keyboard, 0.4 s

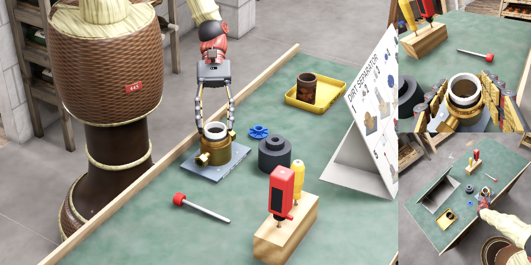R 10 987 1425, -1 53 -85, -100 0 1, 62. Camera 1102, -2 58 81, 100 3 0

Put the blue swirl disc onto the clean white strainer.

> r1 w1 z10
